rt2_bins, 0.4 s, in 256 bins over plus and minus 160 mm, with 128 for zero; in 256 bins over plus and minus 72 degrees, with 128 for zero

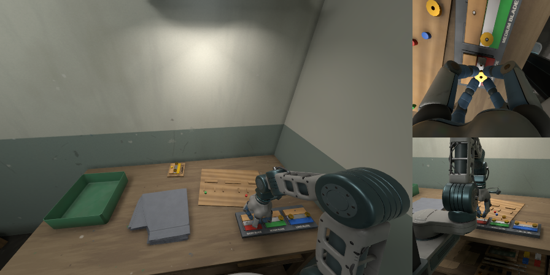R 367 -133 76, 0 0 -100, -83 56 0, 18, tips 0 -19 156, 18 0 156, 0 18 156, -19 0 156. Base. Camera 29 152 772, 85 -10 -52, -12 -99 0

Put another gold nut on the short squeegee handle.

0 130 116 124 128 128 128 250 128 128 128 128 128 128 128 128 128 128 128 128 128 128 128
